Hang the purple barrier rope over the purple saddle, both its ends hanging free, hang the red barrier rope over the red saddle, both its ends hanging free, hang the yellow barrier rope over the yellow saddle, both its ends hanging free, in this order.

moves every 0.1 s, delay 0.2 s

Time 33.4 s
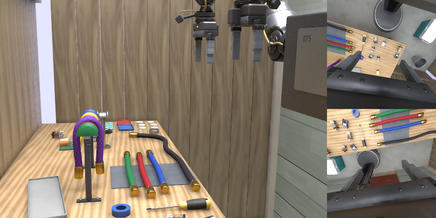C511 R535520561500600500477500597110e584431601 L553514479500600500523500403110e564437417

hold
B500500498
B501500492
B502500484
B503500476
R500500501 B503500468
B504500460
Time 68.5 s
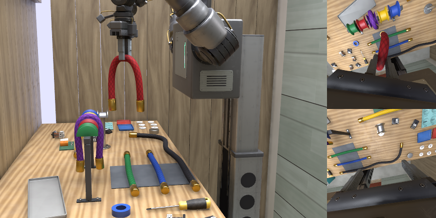C511 R458520685500600500483500599110e509431722 L463517575500600500532500595022e481437514

L462496473499480500500e506498494
L463498473499480501500e505497496
L466499475500481501500e502499497
L471499478500484501500
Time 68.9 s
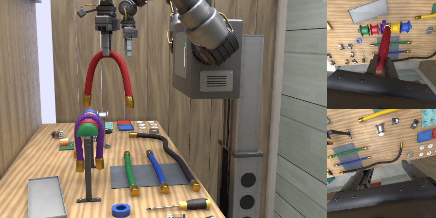C511 R458520685500600500483500599110e509431722 L447515563501600500503500600022e483436512

L476500481500487501500
L480500485499490501500
L485499490499492500500
L491499494500495500500
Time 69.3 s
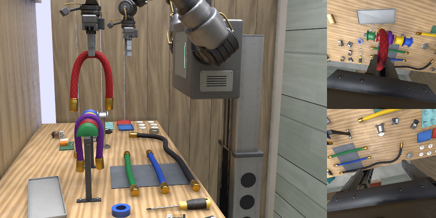C511 R458520685500600500483500599110e509431722 L439515557500600500487500599022e482437510

L496498497
hold
hold
hold
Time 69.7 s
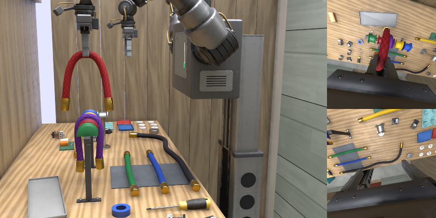C511 R458520685500600500483500599110e509431722 L436515555500600500483500599022e482438511

hold
L500500500500499500500
hold
hold
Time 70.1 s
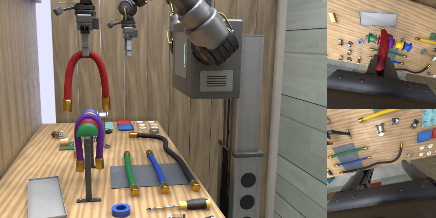C511 R458520685500600500483500599110e509431722 L436515555500600500482500598022e482438510

hold
hold
hold
hold
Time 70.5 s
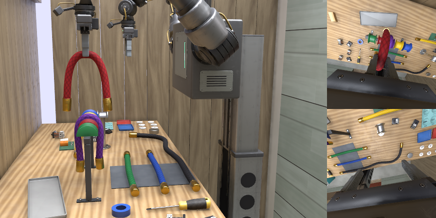C511 R458520685500600500483500599110e509431722 L436515555500600500482500598022e482438510

L500506500
L500516500
L500533500
L500547500
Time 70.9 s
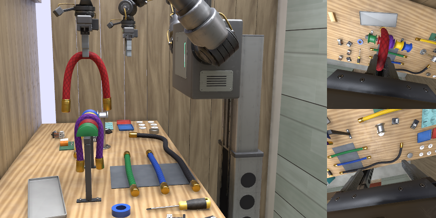C511 R458520685500600500483500599110e509431722 L436518555500600500482500598022e480439510

L500558500e477529493
L500560500
L500561500
L501560501
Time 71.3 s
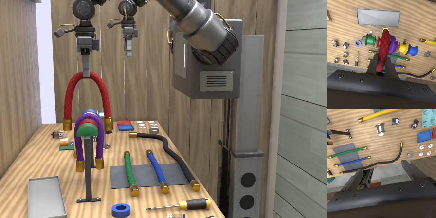C511 R458520685500600500483500599110e509431722 L436538555500600500482500598022e472450507

L501559500
L501554500e480534503
L501543500e485527503
L501530500e490519503
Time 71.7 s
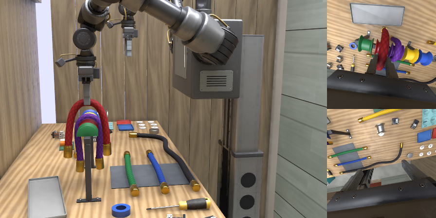C511 R458520685500600500483500599110e509431722 L436561555500600500482500598022e463464506

L500516500
L501507500
hold
hold
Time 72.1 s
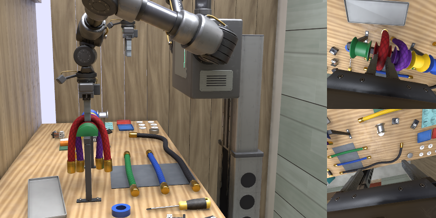C511 R458520685500600500483500599110e509431722 L436570555500600500482500598022e460470507

hold
hold
hold
hold
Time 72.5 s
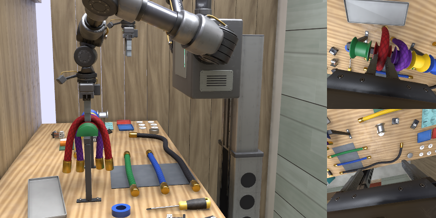C511 R458520685500600500483500599110e509431722 L436570555500600500482500598022e460470507

hold
hold
hold
hold
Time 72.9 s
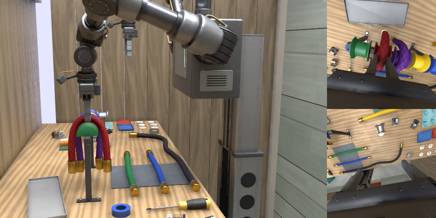C511 R458520685500600500483500599110e509431722 L436570555500600500482500598022e460470507

hold
hold
hold
hold
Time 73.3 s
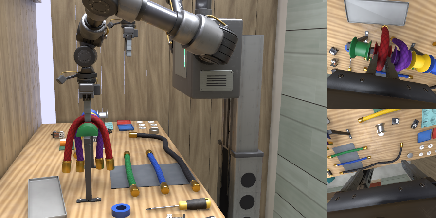C511 R458520685500600500483500599110e509431722 L436570555500600500482500598022e460470507

hold
L500500500500500500526
hold
hold
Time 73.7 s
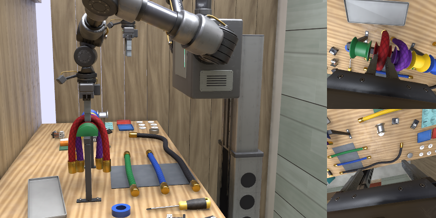C511 R458520685500600500483500599110e509431722 L436570555500600500482500598022e460470507

hold
hold
hold
hold
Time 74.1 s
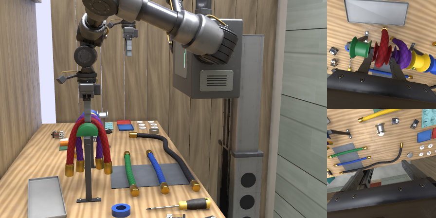C511 R458520685500600500483500599110e509431722 L436570555500600500482500598048e460470507

L500495500
L500487500
L500474500
L500464499
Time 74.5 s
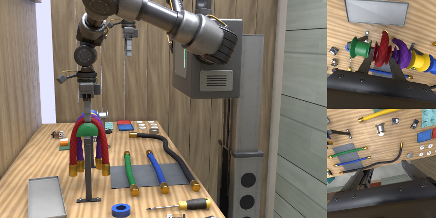C511 R458520685500600500483500599110e509431722 L436568555500600500482500598048e461469507

L501465500
L501475500
L500488500
hold
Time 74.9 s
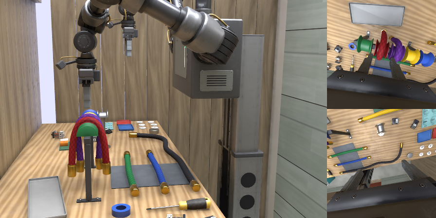C511 R459520685500600500483500599110e509431722 L437556555500600500482500598048e465461506

hold
hold
hold
hold
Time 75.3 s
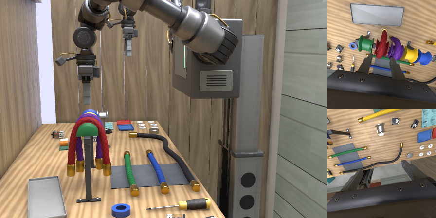C511 R458520685500600500483500599110e509431722 L436555555500600500482500598048e465461506

hold
hold
hold
hold
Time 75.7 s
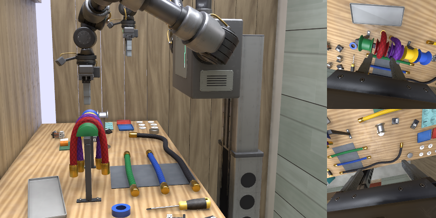C511 R458520685500600500483500599110e509431722 L436555555500600500482500598048e465461506

hold
hold
hold
hold
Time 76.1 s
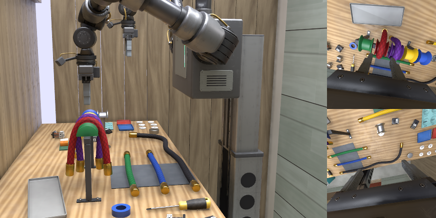C511 R458520685500600500483500599110e509431722 L436555555500600500482500598048e465461506

hold
hold
hold
hold
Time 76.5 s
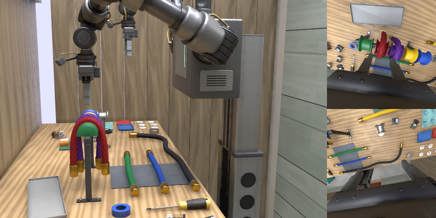C511 R458520685500600500483500599110e509431722 L436555555500600500482500598048e465461506

hold
hold
hold
hold
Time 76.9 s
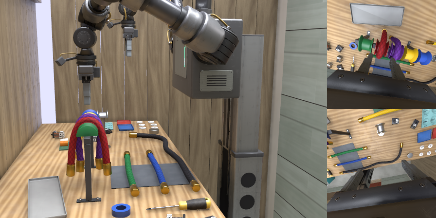C511 R458520685500600500483500599110e509431722 L436555555500600500482500598048e465461506

hold
hold
hold
hold
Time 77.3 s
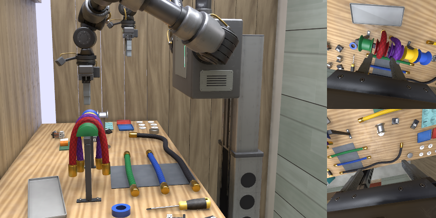C511 R458520685500600500483500599110e509431722 L436555555500600500482500598048e465461506

hold
hold
B500500502
B498500509
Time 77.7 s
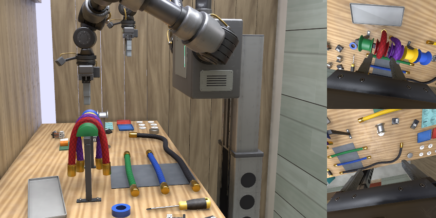C511 R458520685500600500483500599110e509431722 L436555555500600500482500598048e465461506

B496500521
L501500499 B493500536
R501499498 B491500549
L502500497 B488499559
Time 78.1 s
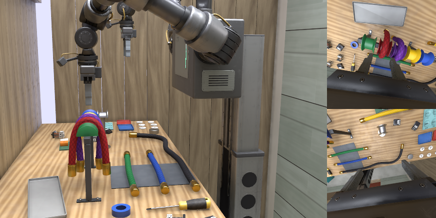C511 R455520681500600500478500598110e504431720 L440555550500600500477500597048e472461502

R500499498 B486499569
B485499575
L501499500 B485499578
B485499579
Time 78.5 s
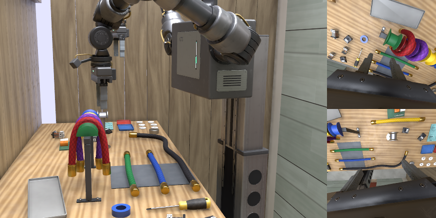C511 R447520660500600500458500591110e488431711 L460555529500600500456500590048e498461490

R500500500 B484499579
B485499575
B487499567
B488499559
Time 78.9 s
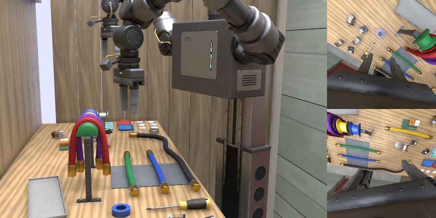C511 R443520640500600500441500581110e472431696 L482555514500600500440500580048e530461483

B490499549
L499500501 B493500536
L499500501 B496500521
R499501501 L498500501
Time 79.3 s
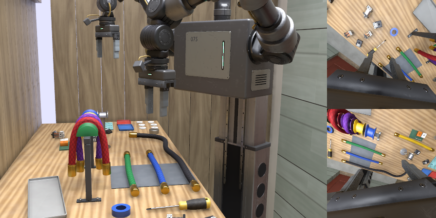C511 R443519625500600500430500571110e463431684 L500555506500600500429500570048e552461482

R499501502
L498500501
hold
R501499500
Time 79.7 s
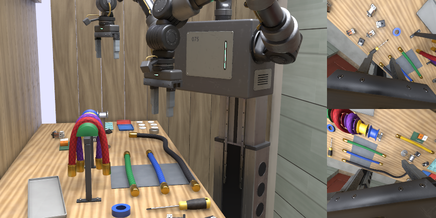C511 R443520624500600500429500570110e463431684 L501555506500600500428500569048e553461482

hold
hold
hold
R497504504500499500460
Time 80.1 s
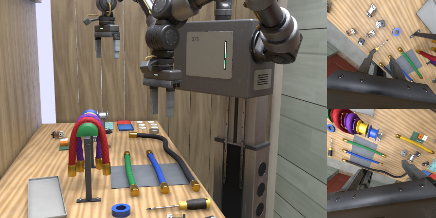C511 R443519624500600500429500570110e463431684 L501555506500600500428500569048e553461483

R494509509500497500460e488513509
R489517518500493500460e480524518
R483525526500490500460e478531523
R477533533500487500460e481532525
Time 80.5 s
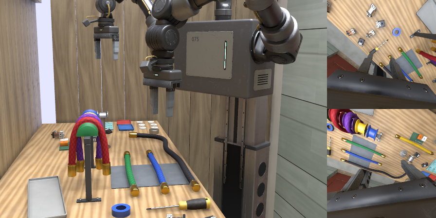C511 R441522627500600500426500568092e459435687 L501555506500600500428500569048e553461482

R474538538500486500463e486532525
R474539540500485500500
R474539540501484501500
R474539540501484501500e492533523
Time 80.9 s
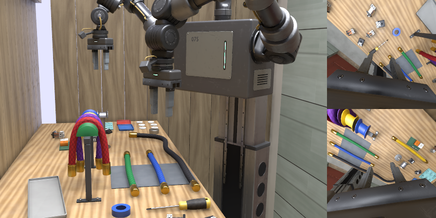C511 R431536641501600499415501553040e452448697 L500555506500600500428500570048e553461482

R473539541501485501500e496529521
R472539541500485501500e499527519
R472539541500484501500
R472539542501484501500
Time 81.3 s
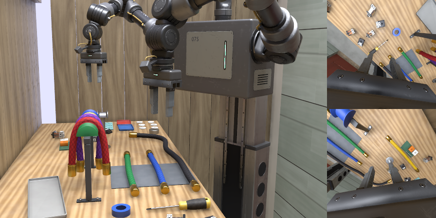C511 R420553657501600499405501532040e450461706 L501555506500600500428500569048e553461482

R472538542501484501500
R472538542501485501500
R472538541500485501500
R472538541500485501500
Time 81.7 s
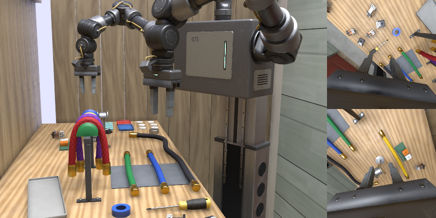C511 R410566671501600500401501514040e449470710 L501555506500600500428500569048e553461482

R471537542500484501500
R473535540501485501500
R475532536501487501500
R481525528501490501500
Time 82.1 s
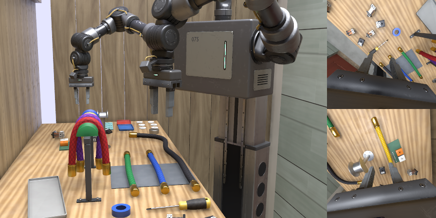C511 R400581686501600499400501494040e445477711 L501555506500600500428500569048e553461482

R486518520500493502500
R493509511500496502500
hold
hold
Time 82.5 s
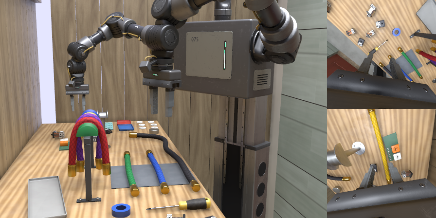C511 R394589695500600499401500483040e442483710 L500555506500600500428500569048e553461483

hold
R499499500
R499504500
R499511500
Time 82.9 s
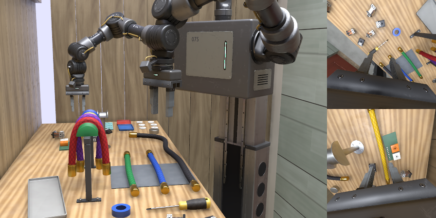C511 R394589695500600500401500483040e443483710 L501555506500600500428500569048e553461483

R500525500
R499541500
R499554499
R498561499
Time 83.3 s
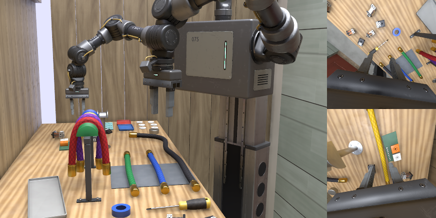C511 R393597695500600500401500483040e440489710 L501555506500600500428500569048e553461483

R498560500
R499557500
R500547499
R500533499
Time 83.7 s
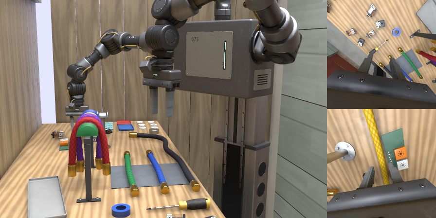C511 R393620695500600499401500483040e436507707 L500555506500600500428500569048e553461483

R501520500
R500509500
hold
hold
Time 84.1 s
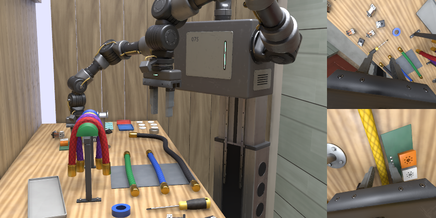C511 R393630695500600500401500483040e436516706 L500555506500600500428500569048e553461483

hold
hold
R500500500500500500460
hold
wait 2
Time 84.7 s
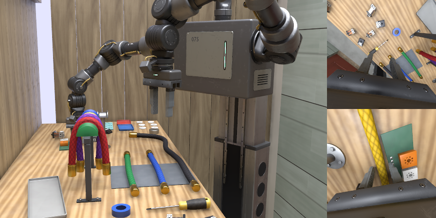C511 R393630695500600500401500483034e436516706 L501555506500600500428500569048e553461483

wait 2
R500499500
R500496500
R500493500
R501486500
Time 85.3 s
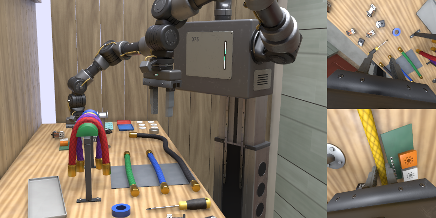C511 R393630695500600500401500483023e436516706 L501555506500600500428500569048e553461483

R501479500
R500469500
R500461500
R500453500
